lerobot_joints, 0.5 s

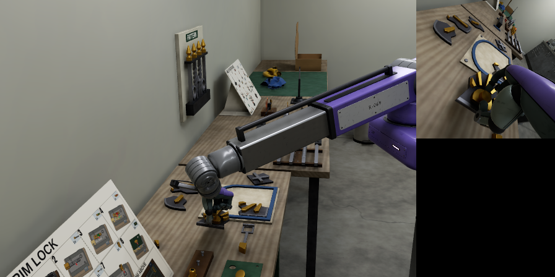R joints -18 78 253 -27 -105 135, 693 112 68, -1 -2 -100, -46 -89 2, 2, tips 18 32 105, 21 65 105, 7 32 71, -8 28 65, -17 31 56. Torso joints 686. Base. Camera 810 1298 716, -9 -94 -32, -99 10 -4
{"j1.pos": -17.9, "j2.pos": 77.5, "j3.pos": 253.4, "j4.pos": -26.7, "j5.pos": -104.9, "j6.pos": 134.8, "grip.pos": 2, "thumb_x.pos": 18.2, "thumb_y.pos": 31.8, "thumb_z.pos": 104.8, "index_x.pos": 20.8, "index_y.pos": 65.0, "index_z.pos": 105.5, "middle_x.pos": 6.9, "middle_y.pos": 31.6, "middle_z.pos": 70.7, "ring_x.pos": -8.0, "ring_y.pos": 28.3, "ring_z.pos": 65.0, "little_x.pos": -16.5, "little_y.pos": 30.5, "little_z.pos": 56.2, "t1.pos": 686.0, "forward.pos": 0.0, "left.pos": 0.0, "turn_left.pos": 0.0}

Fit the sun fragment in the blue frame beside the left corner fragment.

{"j1.pos": -14.6, "j2.pos": 77.0, "j3.pos": 191.3, "j4.pos": -35.2, "j5.pos": -93.6, "j6.pos": 115.4, "grip.pos": 0, "thumb_x.pos": 20.0, "thumb_y.pos": 47.7, "thumb_z.pos": 95.3, "index_x.pos": 21.3, "index_y.pos": 50.1, "index_z.pos": 96.7, "middle_x.pos": 6.9, "middle_y.pos": 31.4, "middle_z.pos": 71.2, "ring_x.pos": -8.2, "ring_y.pos": 28.6, "ring_z.pos": 64.2, "little_x.pos": -15.8, "little_y.pos": 30.7, "little_z.pos": 57.8, "t1.pos": 686.2, "forward.pos": 0.0, "left.pos": 0.0, "turn_left.pos": 0.0}
